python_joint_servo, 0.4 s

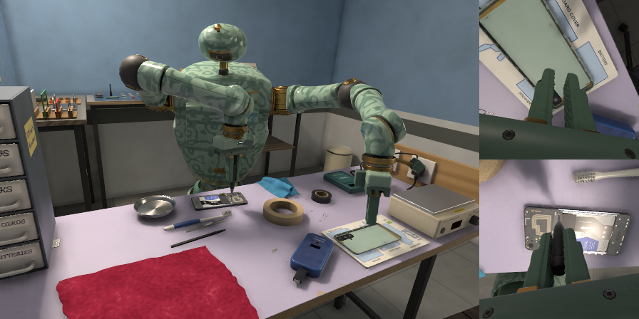R joints 130 6 -107 89 -96 91 -162, 526 23 92, 1 0 -100, 53 -85 1, 11. L joints 127 34 -124 57 -92 85 59, 712 342 71, 13 2 -99, 91 -40 11, 12. Torso joints 139. Base. Camera 1282 -34 419, -94 9 -34, 8 100 5
right.servo_j([2.276, 0.100, -1.875, 1.551, -1.673, 1.589, -2.825])
right.gripper.move(0.011)
left.servo_j([2.218, 0.588, -2.166, 1.000, -1.612, 1.491, 1.029])
left.gripper.move(0.012)
torso.move(0.139)
base.move(0.000, 0.000, 0.000)

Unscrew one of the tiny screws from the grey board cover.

right.servo_j([2.281, 0.101, -1.873, 1.550, -1.670, 1.594, -2.829])
right.gripper.move(0.000)
